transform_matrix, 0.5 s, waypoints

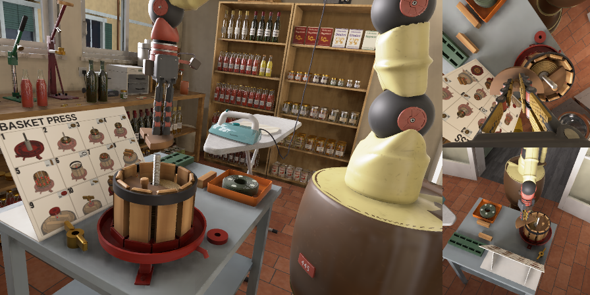R 524 -277 279, 0 -1 -100, -8 100 -1, 15. Base. Camera 644 467 460, -36 -89 -29, -93 34 11
matrix: -0.997 -0.078 0.002 0.524 -0.078 0.997 -0.008 -0.277 -0.002 -0.008 -1.000 0.279; gripper: 0.015
base: 0.000 0.000 0.000

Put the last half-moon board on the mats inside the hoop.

matrix: -0.738 -0.674 0.003 0.494 -0.674 0.738 -0.004 -0.213 0.001 -0.006 -1.000 0.265; gripper: 0.000
